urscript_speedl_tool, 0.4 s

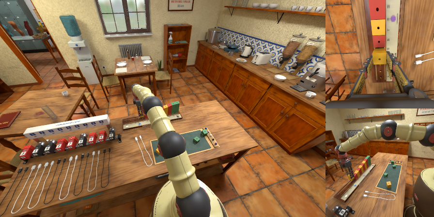R -216 820 814, 0 100 1, 26 0 -97, 39. Base. Camera 947, 0 69 73, 100 0 0

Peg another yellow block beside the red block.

speedl(in_tool([-0.001, 0.000, 0.050, 0.00, 0.00, 0.00]), a=5)
rq_move(198)
set_base([0.000, 0.000, 0.000])
